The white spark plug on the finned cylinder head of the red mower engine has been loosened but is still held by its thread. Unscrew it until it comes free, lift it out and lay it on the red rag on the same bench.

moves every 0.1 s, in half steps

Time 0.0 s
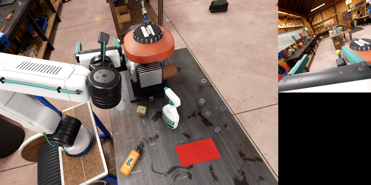C553 R454566358472507596595514527110

hold
R500500500498500499500
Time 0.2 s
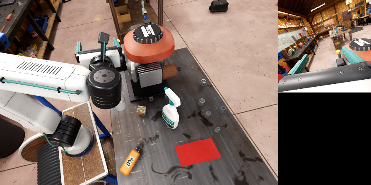C553 R454566358472507596595514527110

R500502500496502501500
R501506503490504503500
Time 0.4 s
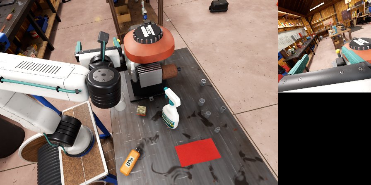C553 R454567358473509596595515526110

R503508503488506504500
R504510501484508505500
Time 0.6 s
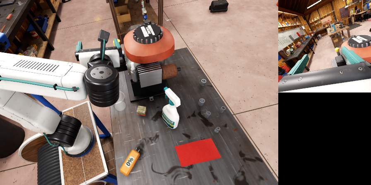C553 R455568359475514596596518523110

R504514501477510505500
R505516504473512506500
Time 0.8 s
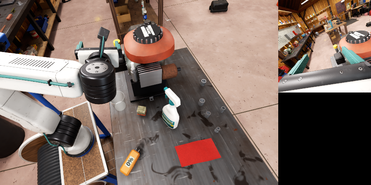C553 R455570359478523595596522517110

R507518504470514507500
R508520503468514506500
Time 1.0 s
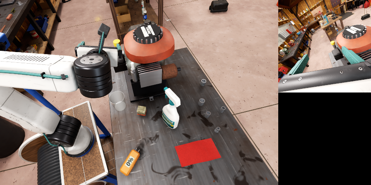C553 R456572359483533593596526509110

R508522503468516506500
R508522503469518504500
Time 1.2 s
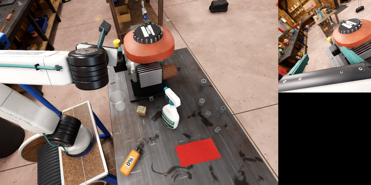C553 R457574360487544589596529499110

R506520502468518502500
R506522502468518502500
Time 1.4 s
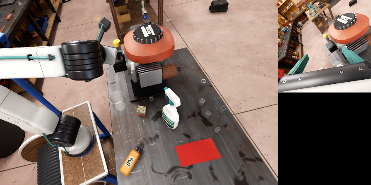C553 R458577360493555583595529489110

R508522501470518500500
R510522501471518499500
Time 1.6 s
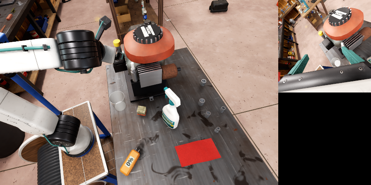C553 R459579360499564577594527479110

R510522501470520496500
R508522501470520494500
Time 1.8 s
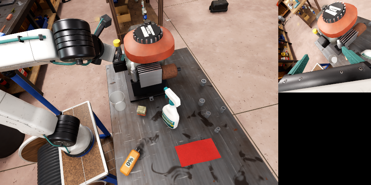C553 R460582360505573569592523469110

R508522501471520492500
R512524502472522490500
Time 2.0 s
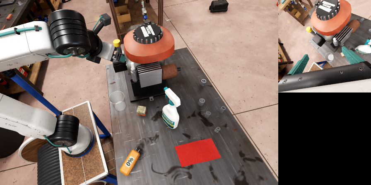C553 R461584360513580559590516459110

R512524502475522487500
R512524502476522483500
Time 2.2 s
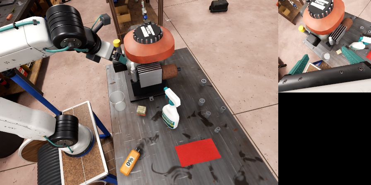C553 R462587361522584550587507451110

R512524502479520480500
R512522502482518479500
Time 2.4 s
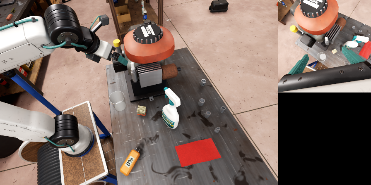C553 R464590361532585541583496444110

R512520502484516478500
R511518504490512480500
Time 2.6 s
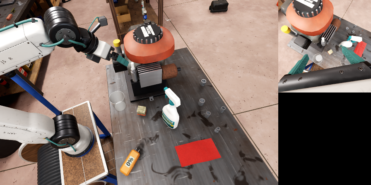C553 R465592361541584534579486440110

R508514503493510483500
R506508502496506486500
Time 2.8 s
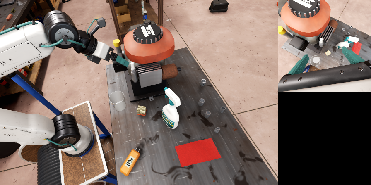C553 R466594362548582531576480438110

R503504503499502491500
R502504501499502496500
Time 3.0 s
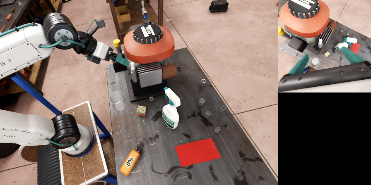C553 R467594362550581530575477437110

hold
hold
R499498502
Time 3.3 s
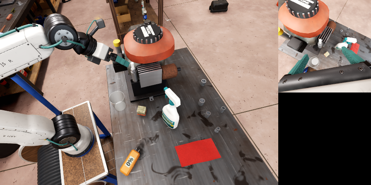C553 R467594362551581530574477437110

hold
R500500500
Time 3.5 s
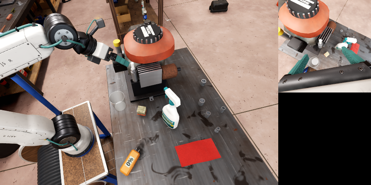C553 R467594362551581530574477437110

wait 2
R500500500500500500460
R501500503497498501460
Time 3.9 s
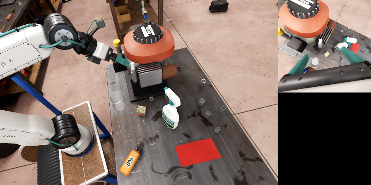C553 R467594362550581530574477437110

R503502505496498505460
R506504508493496508500
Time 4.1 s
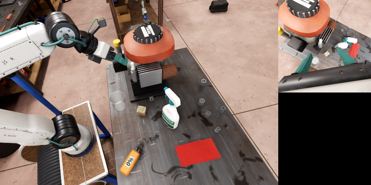C553 R467594363548583529576478439071

R511504512490492511460
R513506517486488516465
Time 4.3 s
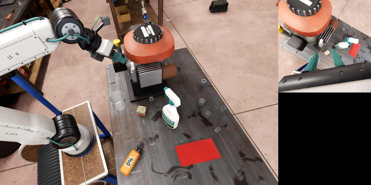C553 R468595364543586527579479443035

R516508520483486520500
R519508523482486523500
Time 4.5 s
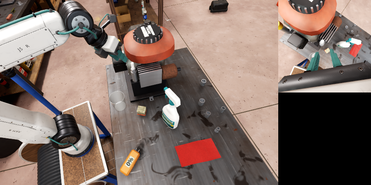C553 R470596367534591523584482448035

R519508523481486525500
R521510524479484525500
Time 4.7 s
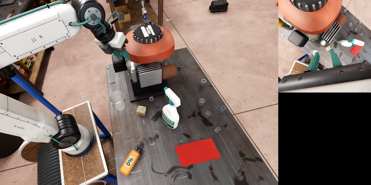C553 R472597369524596517588486455035

R519510523479484525500
R519512523480484523500
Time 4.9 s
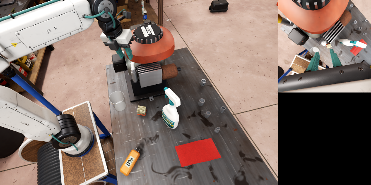C553 R475598372514599510592491461035

R516514520482486521500
R514518515485490518500
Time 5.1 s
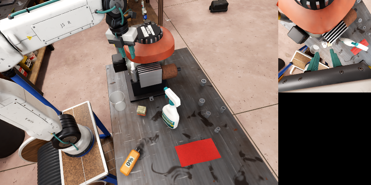C553 R477600374505600504594496466035

R511520512489492513500
R506520508493494508500
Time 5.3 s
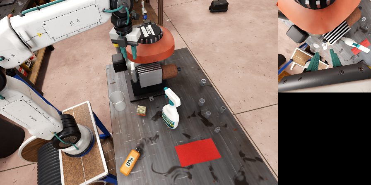C553 R478602375501600501595499469035

R503518503
R500508500
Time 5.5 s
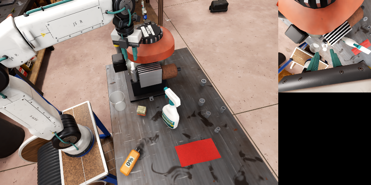C553 R478604375500600500595500470035

hold
R500500500
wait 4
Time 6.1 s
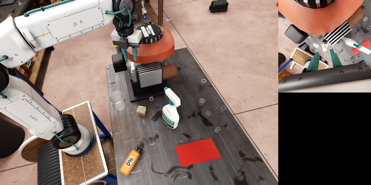C553 R478604375500600500595500470035

R500506500
R500514500
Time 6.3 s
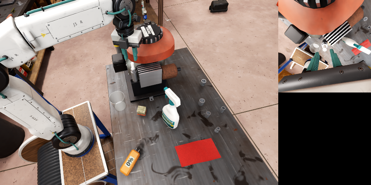C553 R478604375500600500595500470035

R500528500
R502538501
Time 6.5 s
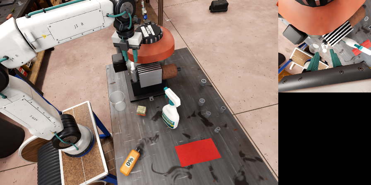C553 R478607376500600500595500470035

R501546503
R499548502
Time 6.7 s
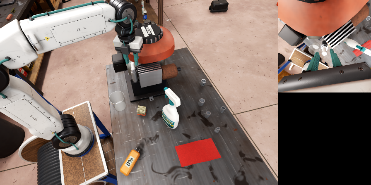C553 R478612376500600500595500470035

R500546500
R500540500
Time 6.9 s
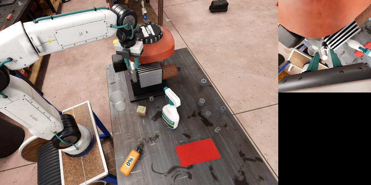C553 R478618376500600500595500470035

R500530500
R500518500
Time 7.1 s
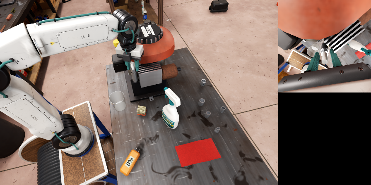C553 R478621376500600500595500470035

R500508500
hold
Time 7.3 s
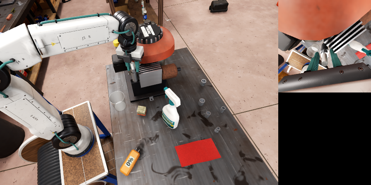C553 R478622376500600500595500470035

hold
R500498500500500500465
hold
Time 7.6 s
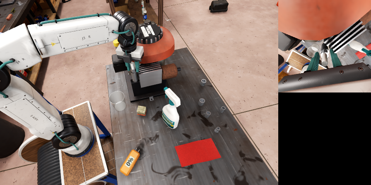C553 R478622376500600500595500470035

hold
hold
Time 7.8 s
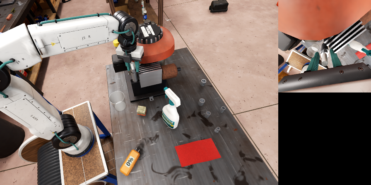C553 R478622376500600500595500470035

hold
hold
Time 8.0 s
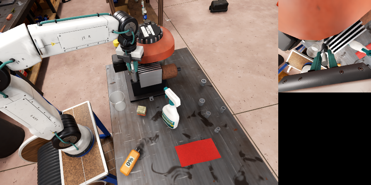C553 R478622376500600500595500470021

R500500500500496500500
R500500500500474500500
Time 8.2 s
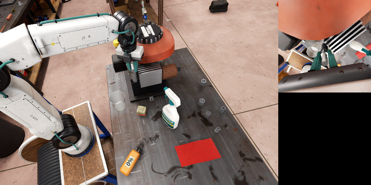C553 R478622376500600500596500471021

R500500500500448500500
R500500500500422500500
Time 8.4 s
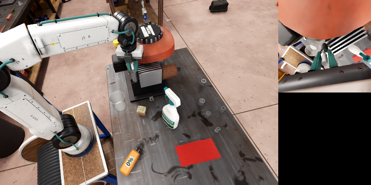C553 R478622376500600500599500489021

R501500498500402500500
R501500498500394500500
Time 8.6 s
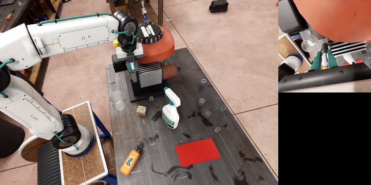C553 R478622376500600500597500526021

R501500498500394500500
R501500498500394500500
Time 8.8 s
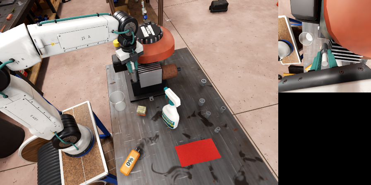C553 R478622376500600500578500562021

R502500501500394500500
R502500501498394499500
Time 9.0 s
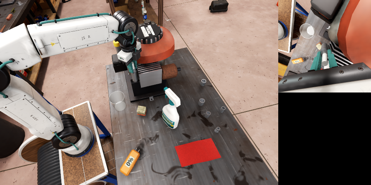C553 R478622376500600500547500588021

R502500501500394500500
R502500501500394500500
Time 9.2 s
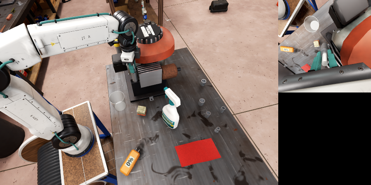C553 R478622376500600500508500600021

R502500501501396498500
R502500501501396498500
